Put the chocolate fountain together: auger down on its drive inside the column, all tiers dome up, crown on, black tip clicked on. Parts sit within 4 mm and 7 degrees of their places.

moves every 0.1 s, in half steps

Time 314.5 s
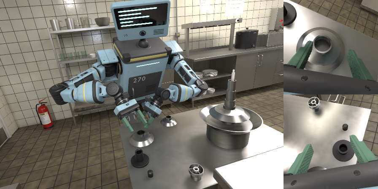C521 R488599408549571450429500430076e385563450 L487624450437570467454500589069e588595507

L480544477500498500495
L481546488
L486534492
L492520497
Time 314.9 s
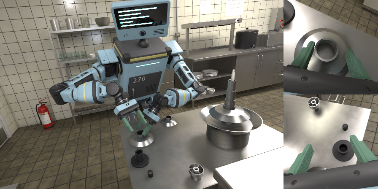C521 R488599408549571450429500430076e385563450 L484632446437570467453500588064e583598507

L498508499
hold
L502500501500500500460
L500500500500500500460
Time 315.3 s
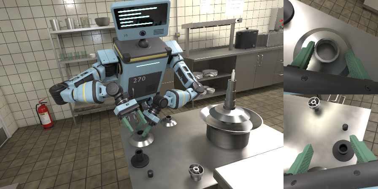C521 R488599408549571450429500430076e385563450 L483633446437570467453500588063e582598507

L500500500500500500460
L499498502500500500460
L500498500500500500490
L500500500500500500490
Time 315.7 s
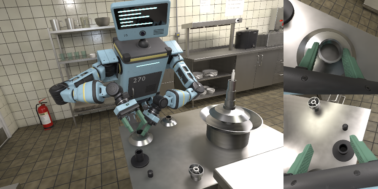C521 R488599408549571450429500430076e385563450 L483633446438571466453500588047e582598507

L500500500499500502490
hold
hold
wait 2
L501478498500496500500
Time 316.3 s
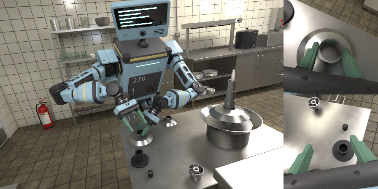C521 R488599408549571450429500430076e385563450 L483633446437570466453500588047e582599507

L504454498500492500500
L516430495500486500500e514478488
L533414492500480500500e524472488
L554410491500478500500
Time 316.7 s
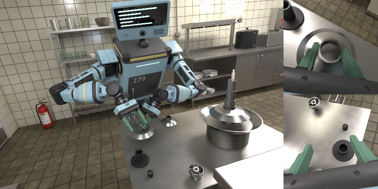C521 R488599408549571450429500430076e385563450 L487620445441570460444500583047e585595505

L570416487500478500500
L575420487500478500500
L577420488500478500500
L577420488500478500500
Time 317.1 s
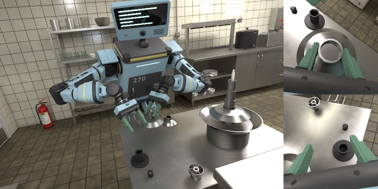C521 R488599408549571450429500430076e385563450 L502602442448570451431500573047e595588506

L577420488500478500500
L577420488500478500500
L575420487500478500500
L575420487500478500500e537448500
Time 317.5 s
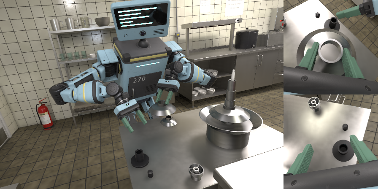C521 R488599408549571450429500430076e385563450 L519585440457570443420500560047e603580506

L577420488500478500500
L577418488500478500500
L576420489500478500500
L576420489500476500500
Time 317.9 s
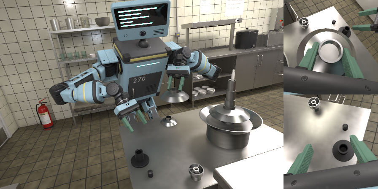C521 R488599408549571450429500430076e385563450 L535568437467570437411500546047e610569507

L576420489500476500500
L578420489500478500500
L578422489500478500500
L578424489500478500500
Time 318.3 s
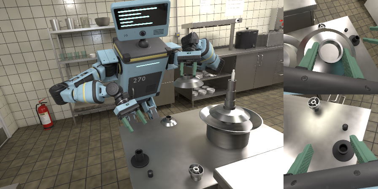C521 R488599408549571450429500430076e385563450 L552551435478570432405500531047e615558509

L581426489500478500500
L590436487500476500500
L598450486500476500500
L604466485500476500500
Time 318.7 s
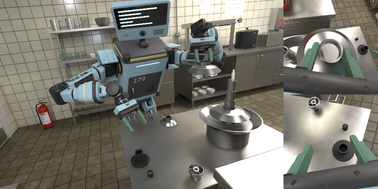C521 R488599408549571450429500430076e385563450 L571537432490571430401500514047e619549512

L608480486498476499500
L611494486498476499500
L605504487500478500500
L580530490500484500500
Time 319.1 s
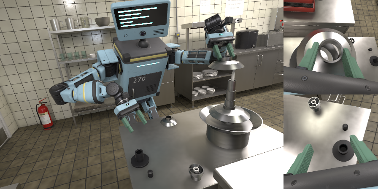C521 R488599408549571450429500430076e385563450 L595535429502570429400500497047e623548518

L550554493500490500500
L524570495
L507572498498498499500
L500564500
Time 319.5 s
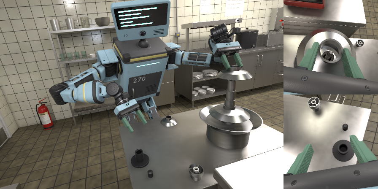C521 R488599408549571450429500430076e385563450 L601547428505570429400500492047e626556524

L499550502500500500500
L499528502
hold
hold
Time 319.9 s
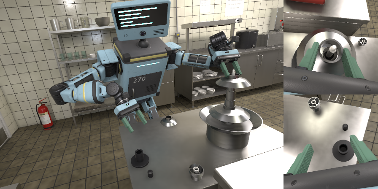C521 R488599408549571450429500430076e385563450 L601556429506570429400500492047e626560526

hold
L497512500
L496526499
L497546500
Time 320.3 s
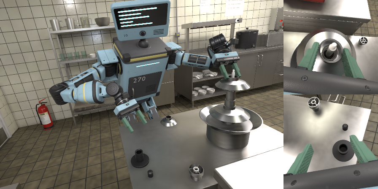C521 R488599408549571450429500430076e385563450 L601558429506570429400500492047e626561527

L500556500
L500554500
L500544500
R500500500 L500536500
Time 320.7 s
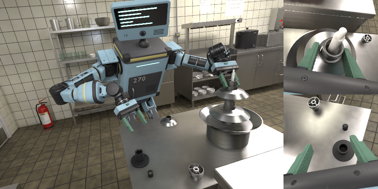C521 R488599408549571450429500430076e385563450 L601571429505570429400500492047e627567530

L500534500
L500538500
L500542500
L500540500
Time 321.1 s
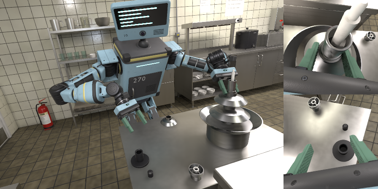C521 R488599408549571450429500430076e385563450 L601578429505570429400500492047e626571532

L501534498
L501520498
hold
hold
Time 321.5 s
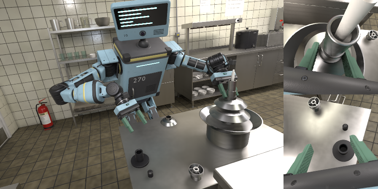C521 R488599408549571450429500430076e385563450 L601582429505570429400500492047e626573534

L500502500500500500523
hold
hold
hold
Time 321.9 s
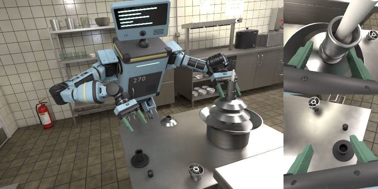C521 R488599408549571450429500430076e385563450 L601583429505570429400500492070e626573534

L499498512
L498494533
L488492556500502500500
L469488574500508500500e522486551
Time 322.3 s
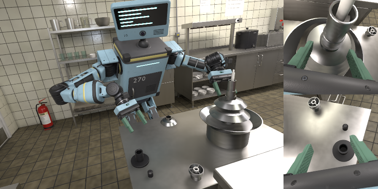C521 R488599408549571450429500430076e385563450 L599581435505570429400500493070e628573539

L439490564501518498503
L406496532501530498500
L389508511503536500500
L390518513503538500500
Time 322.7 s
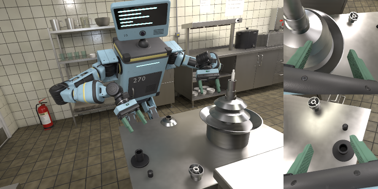C521 R488599408549571450429500430076e385563450 L579581444490571430401501515073e628572540

L401530525501540498500
L412542541501540498500
L422552551500540500500
L431562558502540501500
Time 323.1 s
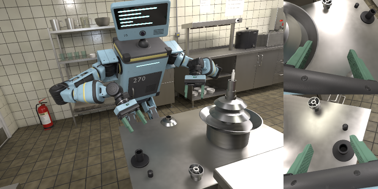C521 R488599408549571450429500430076e385563450 L560591453470571436410501543073e626578540

L436568565503540500500e503518540
L441572571501538498500e503516542
L443574572501538498500
L445576573503538500500
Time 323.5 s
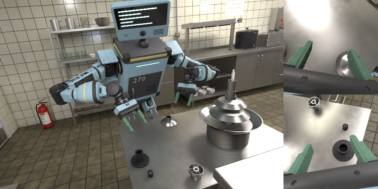C521 R488599408549571450429500430076e385563450 L547606468454572448426501567073e627582549

L447574573503538500500
L449574572501538498500
L455564564501534498500
L466550549502526501500
